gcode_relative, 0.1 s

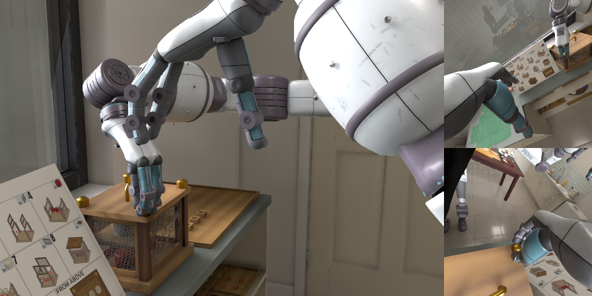R 700 230 190, 3 -1 -100, -76 65 -3, 20, tips 21 38 154, 34 78 155, 9 78 155. L 459 548 410, 0 1 -100, -100 2 0, 119, tips 21 14 152, 30 -130 154, 6 -130 154. Base. Camera 230 1171 543, 30 -93 -23, -95 -31 0

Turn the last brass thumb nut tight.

T1 G91 G1 X-0.3 Y-0.1 Z-0.1 A-0.1 B0.1 C-6.2 S4.9
T1 M100 (middle) -0.3 2.5 -0.2
